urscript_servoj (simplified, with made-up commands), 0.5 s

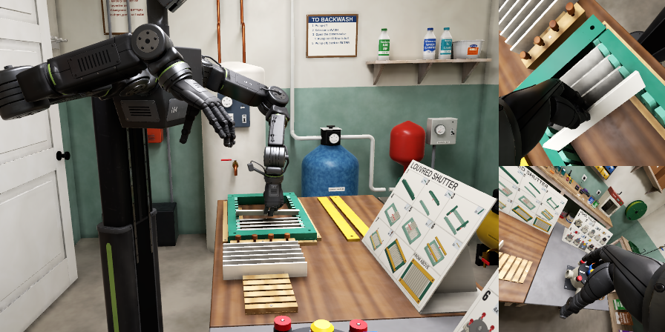R joints 121 105 -105 123 -100 71 -161, 400 -440 413, 0 0 -100, 100 0 0, 81, tips 13 -10 103, 18 89 104, 3 90 105, -11 90 102, -24 88 86. L joints 65 41 -114 106 60 -62 11, 330 184 67, -30 58 -76, -29 70 65, 0, tips 12 -33 104, 19 -45 106, 5 -46 105, -8 -36 47, -18 -35 43. Torso joints 901. Base. Camera 747 -1185 539, -32 92 -21, 94 33 -2
right: servoj([2.1127, 1.8370, -1.8398, 2.1423, -1.7540, 1.2478, -2.8102])
right: rq_move(0)
right: set_thumb([0.013, -0.010, 0.103])
right: set_index([0.018, 0.089, 0.104])
right: set_middle([0.003, 0.090, 0.105])
right: set_ring([-0.011, 0.090, 0.102])
right: set_little([-0.024, 0.088, 0.086])
left: servoj([1.1369, 0.7115, -1.9864, 1.8464, 1.0494, -1.0870, 0.1971])
left: rq_move(255)
left: set_thumb([0.012, -0.033, 0.104])
left: set_index([0.019, -0.045, 0.106])
left: set_middle([0.005, -0.046, 0.105])
left: set_ring([-0.008, -0.036, 0.047])
left: set_little([-0.018, -0.035, 0.043])
set_torso([0.901])
set_base([0.000, 0.000, 0.0000])

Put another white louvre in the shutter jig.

left: servoj([1.1245, 0.7212, -1.9999, 1.8507, 0.9912, -1.0761, 0.2060])
left: set_thumb([0.018, -0.070, 0.080])
left: set_index([0.015, -0.024, 0.094])
left: set_middle([0.004, -0.027, 0.092])
left: set_ring([-0.008, -0.035, 0.047])
